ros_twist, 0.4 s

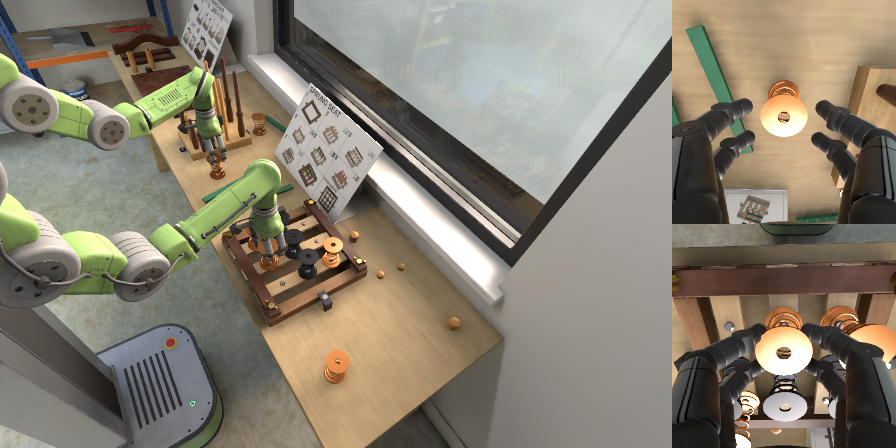R 491 -72 111, 0 -1 -100, -2 100 -1, 31, tips 19 -23 146, 18 24 146, -18 23 146, -18 -23 146. L 510 394 97, 0 0 -100, -1 100 0, 60, tips 18 38 147, 18 -38 147, -18 -39 147, -18 38 146. Base. Camera 258 -636 911, 42 51 -75, 84 -54 9

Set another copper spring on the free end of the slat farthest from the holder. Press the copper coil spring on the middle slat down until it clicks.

right_twist: {linear: {x: 0.001, y: -0.001, z: 0.012}, angular: {x: 0.01, y: 0.02, z: 0.00}}
right_gripper: {position: 0.040}
right_thumb: {thumb_x: 0.000, thumb_y: -0.020, thumb_z: 0.001}
right_index: {index_x: 0.000, index_y: 0.021, index_z: 0.001}
right_middle: {middle_x: 0.000, middle_y: 0.022, middle_z: 0.001}
right_ring: {ring_x: 0.000, ring_y: -0.022, ring_z: 0.001}
left_twist: {linear: {x: 0.002, y: 0.000, z: -0.052}, angular: {x: 0.00, y: 0.00, z: 0.00}}
left_gripper: {position: 0.046}
left_thumb: {thumb_x: 0.000, thumb_y: -0.018, thumb_z: 0.000}
left_index: {index_x: 0.000, index_y: 0.016, index_z: 0.000}
left_middle: {middle_x: 0.000, middle_y: 0.015, middle_z: 0.000}
left_ring: {ring_x: 0.000, ring_y: -0.016, ring_z: 0.000}
cmd_vel: {linear: {x: 0.000, y: 0.000}, angular: {z: 0.000}}
